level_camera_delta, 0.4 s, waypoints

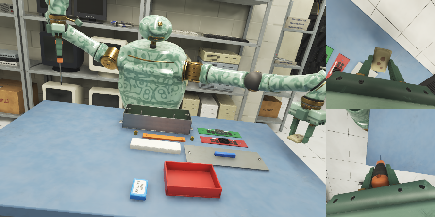R -442 188 1026, 0 100 -1, 40 -1 -92, 31. L 553 348 751, 0 100 0, 44 0 -90, 44. Base. Camera 463, 4 36 93, 99 -12 0

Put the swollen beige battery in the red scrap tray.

R498500500500500500469 L499499500500500500496 B513463368
